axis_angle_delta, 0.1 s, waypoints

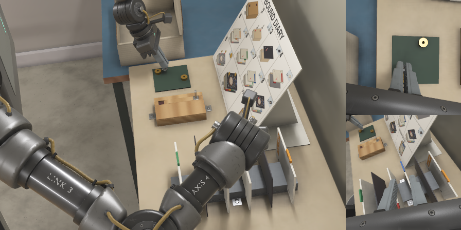R 577 -218 207, 25 67 -70, 94 -35 0, 25. L 526 310 40, 36 -14 -92, -36 -93 0, 4. Base. Camera 279 -1019 1100, 14 71 -69, 96 -27 -9

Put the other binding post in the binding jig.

right position: -0.1 0.0 0.1; rotation: 0.75 -0.56 -0.36 0.5
left position: -2.1 -4.6 1.6; rotation: -0.01 0.00 1.00 12.1; gripper: 0.0
base: 0.1 0.0 0.0
